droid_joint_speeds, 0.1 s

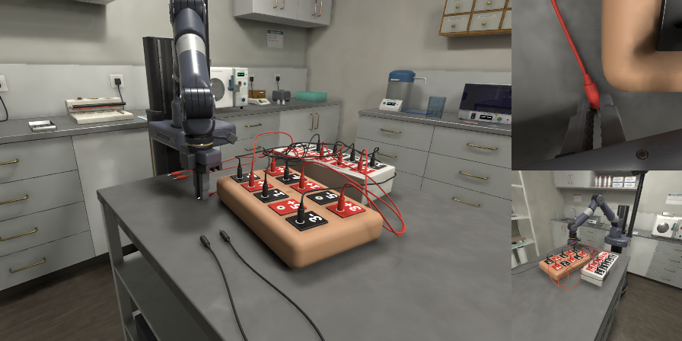R joints 27 61 64 0 55 -121, 561 -257 865, 0 0 -100, 100 7 0, 11. Torso joints 549. Base. Camera 1148 -602 1170, -70 63 -34, 66 75 2

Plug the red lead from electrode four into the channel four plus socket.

[0.03, -0.24, 0.47, 0.00, -0.23, 0.13, 1.00, 0.000, 0.000, 0.000, 0.00]
